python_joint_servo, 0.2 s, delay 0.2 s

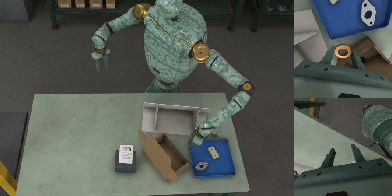R joints 29 42 -18 125 114 -138 7, 406 -242 199, 14 23 -96, -99 1 -15, 51. L joints 50 92 -70 102 116 -70 -43, 349 491 127, 7 -18 -98, 94 35 0, 51. Torso joints 370. Base. Camera 1196 790 1699, -45 -36 -81, -70 71 7
right.servo_j([0.514, 0.731, -0.318, 2.180, 1.997, -2.408, 0.130])
right.gripper.move(0.051)
left.servo_j([0.879, 1.600, -1.223, 1.786, 2.023, -1.225, -0.758])
left.gripper.move(0.051)
torso.move(0.370)
base.move(0.000, 0.000, 0.000)

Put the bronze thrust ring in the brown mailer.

right.servo_j([0.517, 0.734, -0.318, 2.181, 2.000, -2.408, 0.132])
left.servo_j([1.056, 1.423, -1.302, 1.747, 1.851, -1.264, -0.017])
left.gripper.move(0.041)
